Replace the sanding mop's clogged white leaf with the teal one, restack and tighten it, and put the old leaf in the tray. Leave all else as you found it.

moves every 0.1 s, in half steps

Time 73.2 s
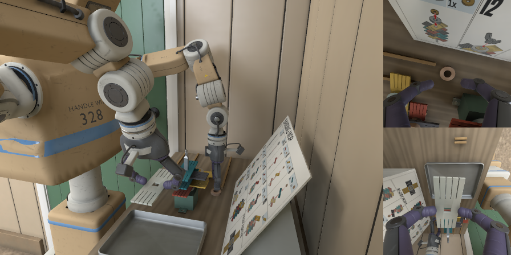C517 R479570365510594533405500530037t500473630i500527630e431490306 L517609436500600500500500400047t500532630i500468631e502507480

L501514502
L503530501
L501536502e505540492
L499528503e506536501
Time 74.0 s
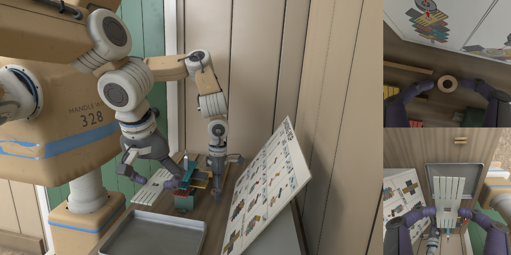C517 R479570365511594533405500530037t500473630i500527630e431491306 L518618436500600500500500400047t500532630i500468630e503515479

L497500502
hold
Lt500495500i500506500
Lt500489500i500512500
Lt500489500i500512500
Lt500499500i500501500
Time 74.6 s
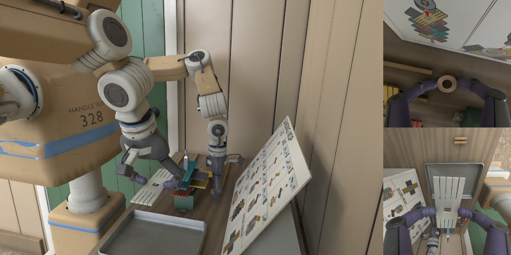C517 R479570365510594533405500530037t500473630i500527630e431491306 L518618436500600500500500400031t500524630i500476631e503515479

Lt500499499i500502499
Lt500497498i500505497
Lt500496498i500506497
Lt500495498i500508497
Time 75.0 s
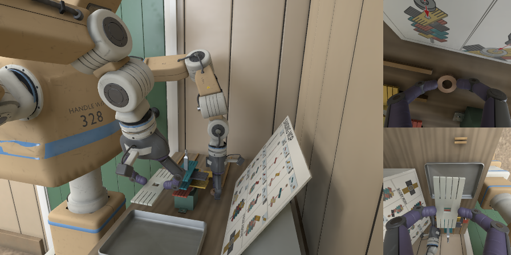C517 R479570365510594533405500530037t500473630i500527630e431491306 L518619436500600500500500400031t500524629i500476630e503516479

hold
Li500507498
Lt500495499
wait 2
L499480503
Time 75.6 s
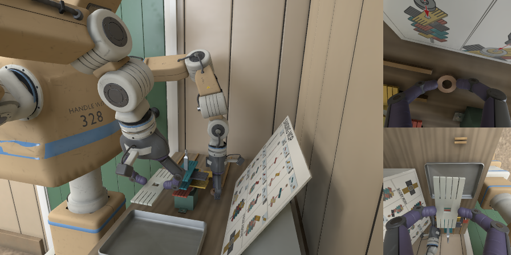C517 R479570365510594533405500530037t500473630i500527630e431491306 L518619436500600500500500400030t500523630i500476630e503516479

L499460503
L498446501
L498442504
L498426504
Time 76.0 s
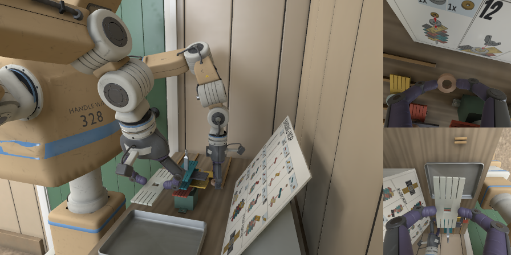C517 R479570365510594533405500530037t500473630i500527630e431491306 L518608436500600500500500400030t500523630i500476630e503509481

L499408506
L499396506
L499390506
L499388506
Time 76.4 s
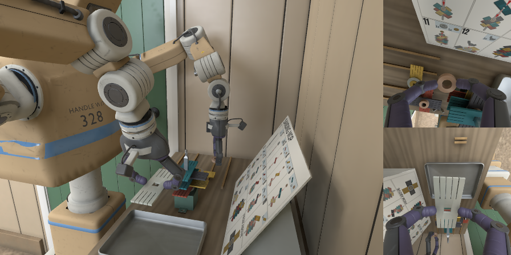C517 R479570365510594533405500530037t500473630i500527630e431491306 L518586437500600500500500400030t500523630i500476630e500496485

L498394504
L493414500
L488442496
L479468490
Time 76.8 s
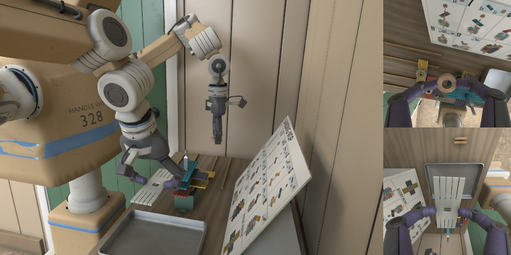C517 R479570365510594533405500530037t500473630i500527630e431491306 L517571436500600500500500400030t500523630i500476630e495486486

L470484483
L464490480
L461494480
L461496480
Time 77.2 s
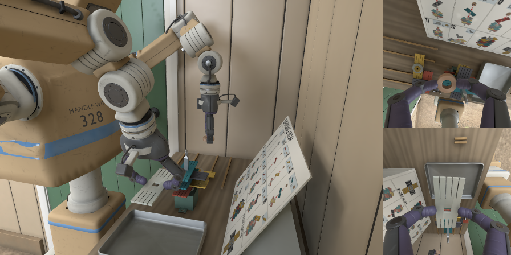C517 R479570365510594533405500530037t500473630i500527630e431491306 L509569432500600500500500400030t500523630i500476630e493484483

L461498480
L459498476
L452498473
L451498472
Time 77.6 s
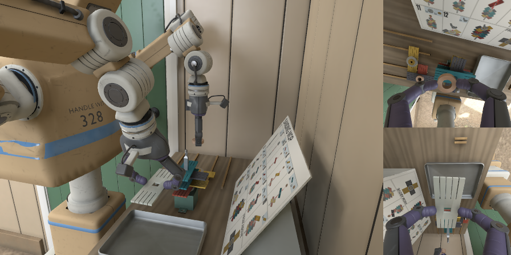C517 R479570365510594533405500530037t500473630i500527630e431491306 L502569427500600500500500400030t500523630i500476630e492484479

L452500473
L457504477
L468506483
L480504491
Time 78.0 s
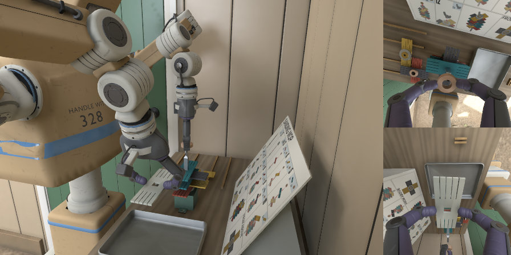C517 R479570365510594533405500530037t500473630i500527630e431491306 L494570421500600500500500400030t500523630i500476630e490485474

hold
hold
hold
hold
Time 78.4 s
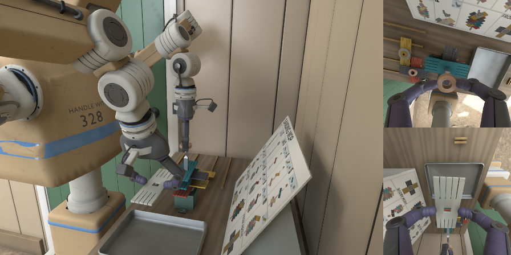C517 R479570365510594533405500530037t500473630i500527630e431491306 L493571421500600500500500400030t500523630i500476630e490485474

Re507492500 L499508503e508500495
L498518501
L497526502
L498532504
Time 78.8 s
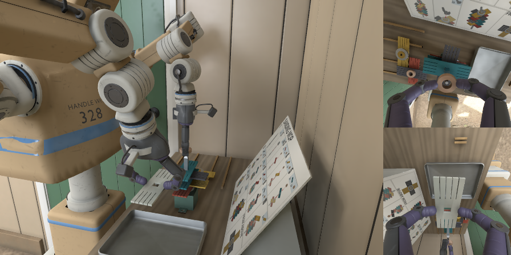C517 R479570365510594533405500530037t500473630i500527630e431490306 L493575421499600500500500400030t500523630i500476630e492486473

L498534504
L497538502
L498540501
L498544504
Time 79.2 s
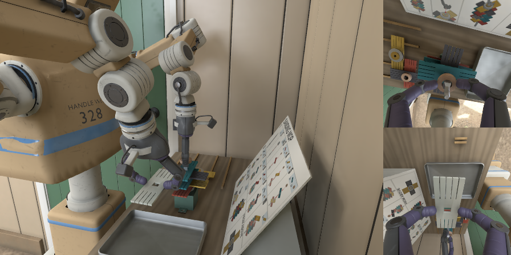C517 R479570365510594533405500530037t500473630i500527630e431490306 L493584421500600500500500400030t500523630i500476630e494491471

L499536503
L498526504
L497514502
hold
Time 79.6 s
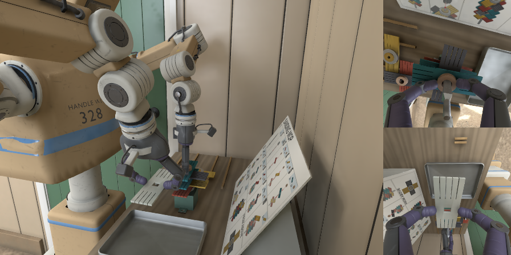C517 R479570365510594533405500530037t500473630i500527630e431490306 L493589421500600500500500400030t500523630i500476630e495495470

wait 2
Lt500498499i500504499
Lt500499500i500501500
Lt500502500i500498500
Lt500505501i500496500
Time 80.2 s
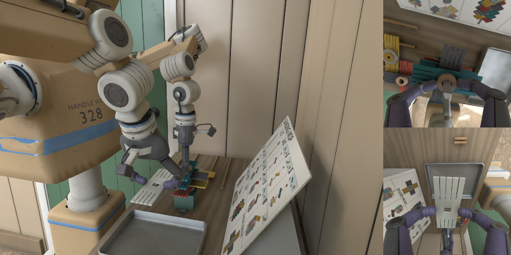C517 R479570365510594533405500530037t500473630i500527630e431490306 L493589421500600500500500400033t500525630i500475630e495495470

Lt500510503i500490504
Lt500512503i500489505
Lt500512503i500488505
Lt500509503i500488505
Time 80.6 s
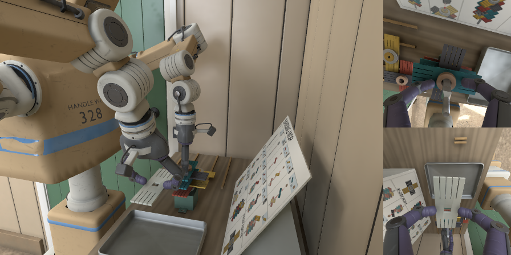C517 R479570365510594533405500530037t500473630i500527630e431490306 L493588421500600500500500400049t500535631i500469632e495495470

Lt500507502i500489504
Lt500505502i500489504
L499494506i500490504
L499474506t500502502i500490504
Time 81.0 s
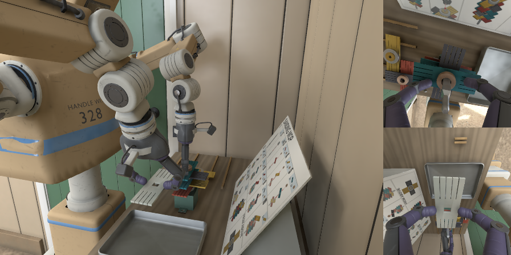C517 R479570365510594533405500530037t500473630i500527630e431490306 L493587421500600500500500400061t500539633i500462635e495495471

L500458507499484498500
L499454510499458498500t500496500i500503499
L499464513501434497500t500495499i500507497
L499474513502420496500i500508497e494488502
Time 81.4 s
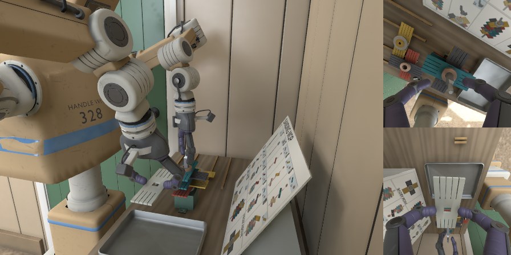C517 R479570365510594533405500530037t500473630i500527630e431490306 L493580422501600500533500405056t500535633i500463635e495491473

L498480511502414496500e489482498
L499482513502410496500e489482498
L497482518503414498500t500501501e491482501
L496482527503420498500t500501500e495484510
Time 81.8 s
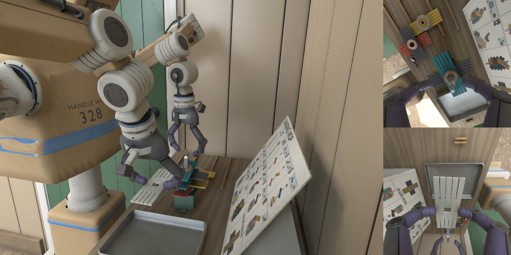C517 R479570365510594533405500530037t500473630i500527630e431490306 L493577425503600503577500437053t500535633i500466633e493487474

L494484542502434499500t500500499e498480527
L490488563502452499500t500499499e505482549
L487492570501468502500e510488557
L488494562501478502500
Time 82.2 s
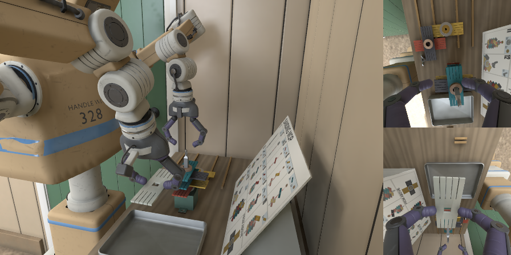C517 R479570365510594533405500530037t500473630i500527630e431490306 L491574437502600505596500471052t500535632i500466633e493483483

L492496540500488500500
L496496519
L496498505
L497498502501500502500
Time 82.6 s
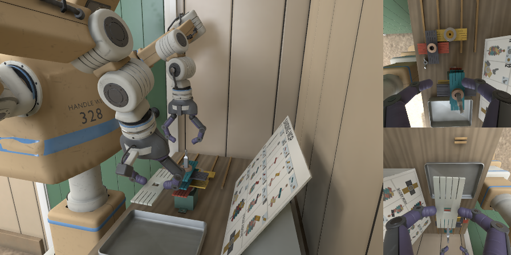C517 R479570365510594533405500530037t500473630i500527630e431490306 L491574440502600505597499474052t500535632i500466633e494483487

hold
hold
Lt500503502i500497502
Lt500519507i500481508
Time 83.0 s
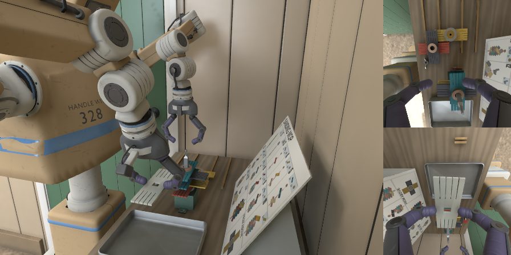C517 R479570365510594533405500530037t500473630i500527630e431490306 L491574440501600505597500474057t500537634i500464635e494483487

Lt500543505i500456506
Lt500553495i500442495
Lt500543488i500453487
Li500474487
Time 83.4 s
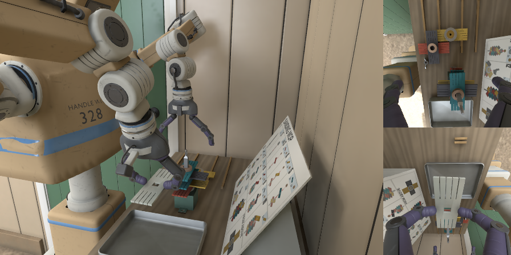C517 R479570365510594533405500530037t500473630i500527630e431490306 L491574440501600505597500474126t500591633i500407635e494483487

Lt500510493
hold
hold
L495504510t500488511i500513509
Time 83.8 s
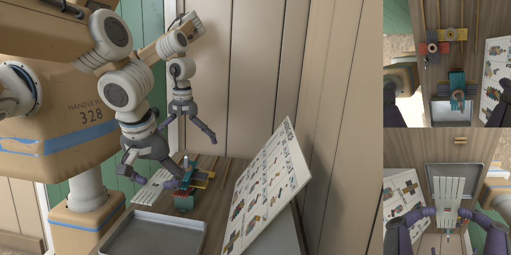C517 R479570365510594533405500530037t500473630i500527630e431490306 L491574440501600505597500474126t500600627i500399630e494483487

L490510518
L486518530t500488510i500512508
L481524538t500493505i500508505
L480532546t500497501i500506503
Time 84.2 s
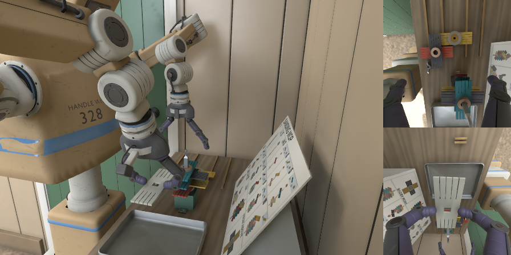C517 R479570365510594533405500530037t500473630i500527630e431490306 L488579446502600505597500474126t500586640i500414639e496485491

L476536548t500495502i500510505
L477540550t500499501i500504502
L480544546t500496502i500506503
L482550540t500493503i500510504
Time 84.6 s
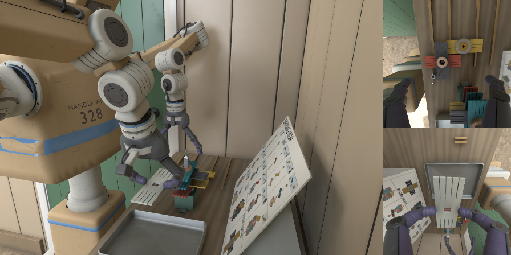C517 R479570365510594533405500530037t500473630i500527630e431490306 L484588456501600505597500474126t500582641i500421643e499490495

L483556532t500499500i500499500
L488558522t500497502i500503502
L491560515t500504499i500493497
L495552508e512544485
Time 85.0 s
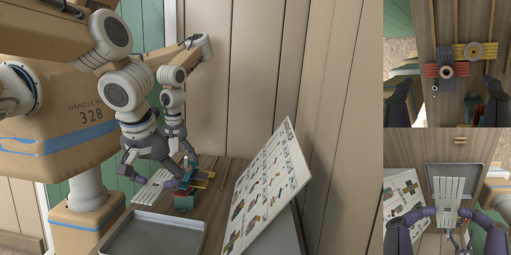C517 R479570365510594533405500530037t500473630i500527630e431490306 L482600460501600505597500474126t500581642i500421644e503500495

L498544504e509532487
L498530501i500498499e505524490
L497518502
L498508501
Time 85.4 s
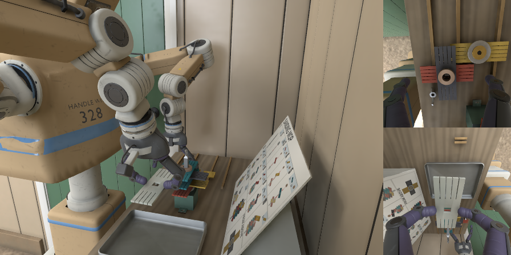C517 R479570365510594533405500530037t500473630i500527630e431489306 L482606460501600505597500474126t500583641i500418642e505506493

hold
hold
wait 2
L499514503
L499532503
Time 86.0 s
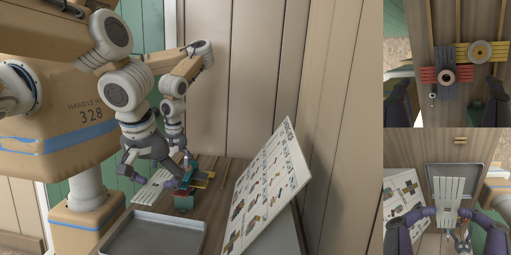C517 R479570365510594533405500530037t500473630i500527630e431490306 L482607460501600505597500474126t500583641i500418642e505507493

L498538501
L498532501
L497518502
hold
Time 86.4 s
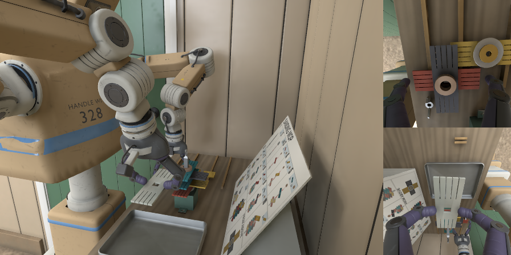C517 R479570365510594533405500530037t500473630i500527630e431490306 L482614460501600505597500474126t500583641i500418642e506513491

hold
hold
Lt500492505i500506504
Lt500493503i500502501
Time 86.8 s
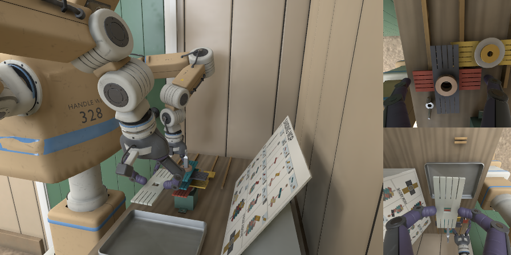C517 R479570365510594533405500530037t500473630i500527630e431490306 L482615460501600505597500474126t500579644i500420644e506513491

Lt500492503i500510504
L499498503t500498501i500506502
Li500503502
Lt500500501i500504501
L498498501t500496501
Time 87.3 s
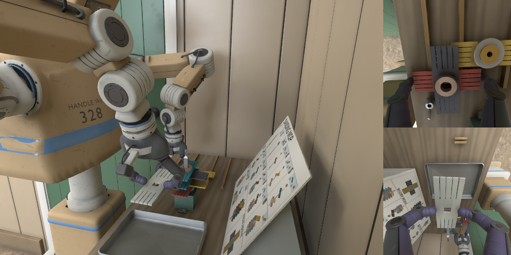C517 R479570365510594533405500530037t500473630i500527630e431490306 L482615460501600505597500474126t500575646i500428646e506513491

Lt500497501i500506502
Lt500491503i500515504
Lt500485505i500526506
Lt500483505i500528505
Lt500482504
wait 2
Lt500484504
L498496501t500485504i500524504
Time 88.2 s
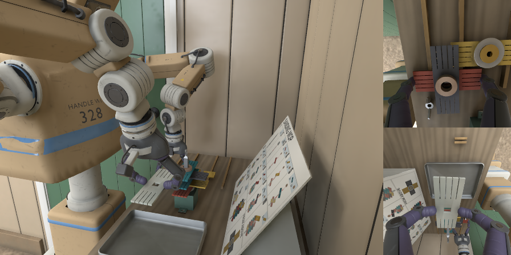C517 R479570365510594533405500530037t500473630i500527630e431490306 L482614460501600505597500474125t500572646i500431647e506513491

L498480501t500486504i500522504
L498460501t500487504i500521504
L497448502t500488504i500520504
L497440499i500519504
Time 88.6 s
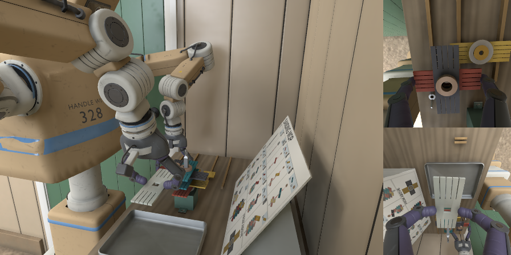C517 R479570365510594533405500530037t500473630i500527630e431490306 L482607460502600505597500474126t500573646i500431647e505508493

L501422497t500487504
L501404494t500485504i500521504e475418521
L500392493i500522504
L501384490
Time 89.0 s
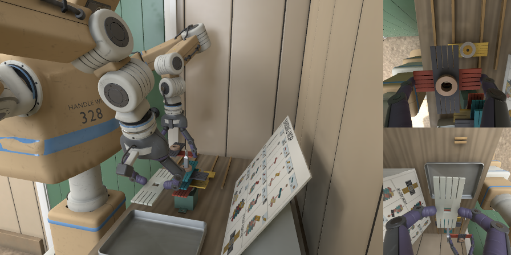C517 R479570365510594533405500530037t500473630i500527630e431490306 L483590458502600505597499474125t500573647i500431647e500492497

L506390475
L513400454
L519426426
L524450404e475476423
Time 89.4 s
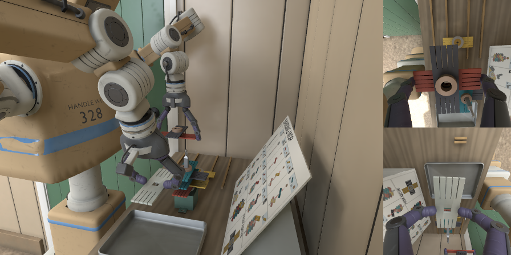C517 R479570365510594533405500530037t500473630i500527630e431490306 L485570449502600505597500474125t500572647i500431647e493480496

L528476395e479490407
L529490396
L524498414
L519502436
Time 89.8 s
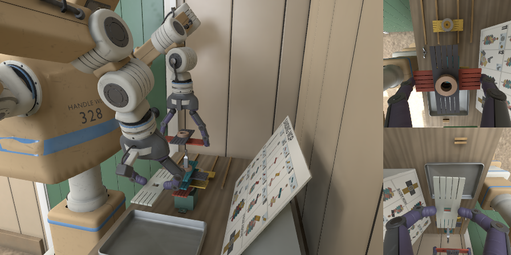C517 R479570365510594533405500530037t500473630i500527630e431490306 L491567427501600506597501474125t500572647i500431647e489479477

L513504456
L508508469t500486504i500521504
L504506481
hold
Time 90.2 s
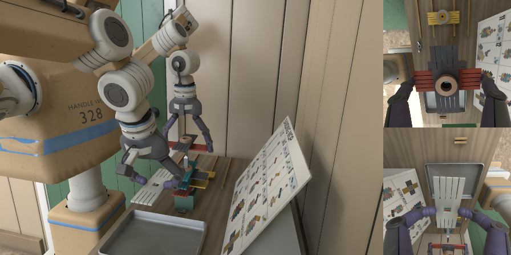C517 R479570365510594533405500530037t500473630i500527630e431490306 L493569421501600505597500474125t500572647i500431647e487482470

hold
hold
hold
hold
L499508503
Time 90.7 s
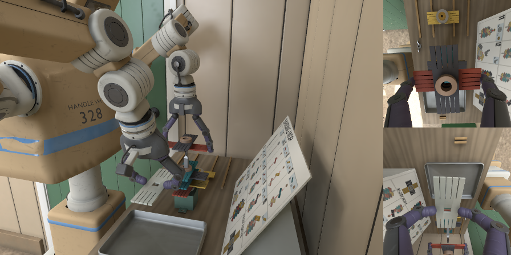C517 R479570365510594533405500530037t500473630i500527630e431490306 L493569421501600505597500474125t500572647i500431647e487482470

L498520501500502500500
L497530502
L498536504
L498544504
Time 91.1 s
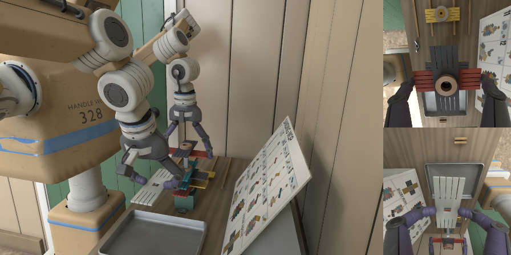C517 R479570365510594533405500530037t500473630i500527630e431490306 L493575421501600505596500473125t500572647i500431647e489485469

L499546503
L498542504
L498536504
L498518501t500487503i500519504
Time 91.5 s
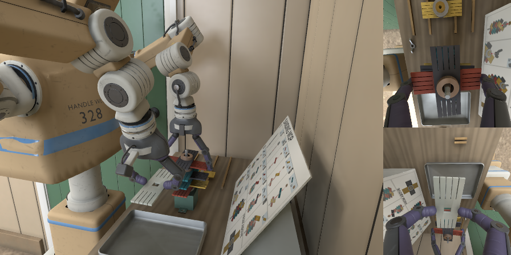C517 R479570365510594533405500530037t500473630i500527630e431490306 L493584421501600505596500473125t500572647i500431647e492491467

Lt500488503i500518504
Li500517504
L498496504t500489503i500516504
Lt500491503i500514504
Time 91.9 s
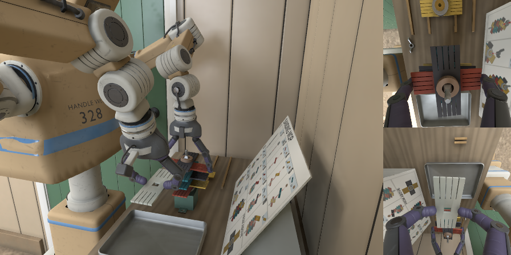C517 R479570365510594533405500530037t500473630i500527630e431490306 L493585421501600505596500473125t500573646i500431647e492491467

Li500512503
Lt500492503i500511503
L499502503t500491503i500513503
L499504503t500489503i500515504
L498504504t500488503i500517504
